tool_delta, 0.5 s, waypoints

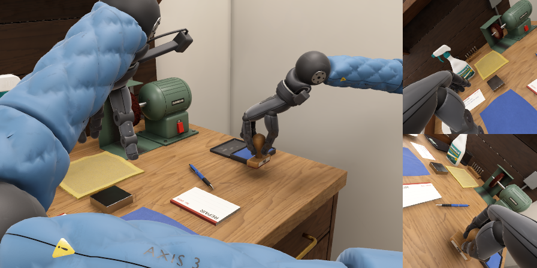R 128 357 832, 0 100 0, -92 0 40, 6, tips 17 34 123, 24 56 125, 6 57 125, -13 50 121. L -149 222 554, 0 100 0, 73 0 -69, 96, tips 17 13 122, 29 -106 123, 6 -107 125, -18 -107 121. Camera 424, -1 36 93, 100 2 0

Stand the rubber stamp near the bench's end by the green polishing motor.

R448423516501500500494t502513496i499491497m500496498r500500500 L500500500500500500500
